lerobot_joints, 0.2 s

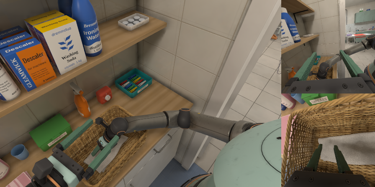R joints 60 7 -65 79 -132 72 63, 536 77 952, 34 38 -86, 4 -92 -39, 40. L joints 45 43 -7 121 -66 65 -22, 388 96 1314, 19 -98 -7, -98 -18 -4, 80. Torso joints 414. Camera 141 200 1725, 48 -49 -73, -72 -69 -1
{"right_j1.pos": 59.5, "right_j2.pos": 6.6, "right_j3.pos": -64.6, "right_j4.pos": 78.6, "right_j5.pos": -131.7, "right_j6.pos": 72.2, "right_j7.pos": 63.1, "right_grip.pos": 50, "left_j1.pos": 44.6, "left_j2.pos": 42.5, "left_j3.pos": -6.9, "left_j4.pos": 120.9, "left_j5.pos": -66.5, "left_j6.pos": 64.5, "left_j7.pos": -22.0, "left_grip.pos": 100, "t1.pos": 414.2}

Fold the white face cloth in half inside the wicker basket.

{"right_j1.pos": 63.2, "right_j2.pos": 9.2, "right_j3.pos": -63.9, "right_j4.pos": 86.5, "right_j5.pos": -132.7, "right_j6.pos": 79.0, "right_j7.pos": 67.5, "right_grip.pos": 50, "left_j1.pos": 44.6, "left_j2.pos": 42.6, "left_j3.pos": -6.9, "left_j4.pos": 120.9, "left_j5.pos": -66.5, "left_j6.pos": 64.5, "left_j7.pos": -22.0, "left_grip.pos": 100, "t1.pos": 414.2}
